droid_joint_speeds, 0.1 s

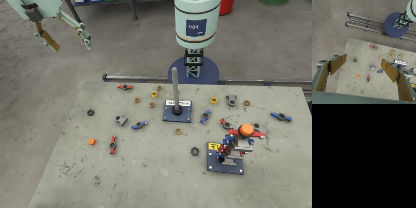R joints 39 35 91 -5 58 -41, 631 -516 404, -10 -2 -99, -8 100 -1, 139. Torso joints 162. Camera 1156 -19 837, -51 -19 -84, -14 98 -14

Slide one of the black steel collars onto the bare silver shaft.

[-0.24, 0.42, -0.25, -0.62, 0.18, -0.05, 0.44, 0.000]
